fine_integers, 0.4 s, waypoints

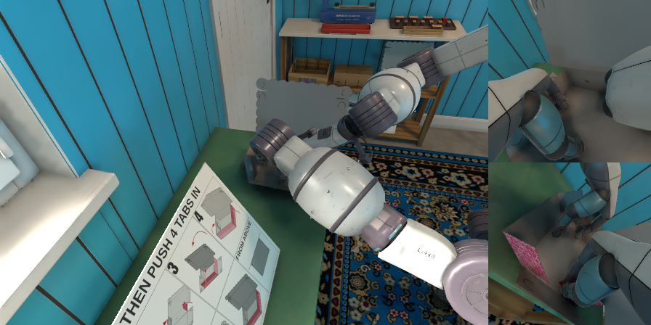R 681 0 765, -3 -29 -96, 100 -4 -2, 0, tips 23 48 152, 25 64 155, 9 56 78. L 803 41 760, -17 -15 -97, -68 73 0, 41, tips 23 -17 153, 21 -101 154, 9 -54 93. Base. Camera 658 679 1391, 26 -69 -68, -95 -29 -8
68078,-27,76543,21111,20379,-3400,0,2263,4835,15245,2512,6371,15483,854,5611,7777,80308,4129,76017,10689,-27248,1180,4092,2303,-1651,15289,2076,-10130,15431,870,-5435,9294,0,0,0

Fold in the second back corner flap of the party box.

68213,-59,74946,21089,20497,-3490,0,2447,7478,14129,3019,3730,14272,854,5498,7960,81718,2984,82544,9883,-27728,1018,4799,2189,-1144,15305,2172,-10366,15487,870,-5424,9294,1,1,1
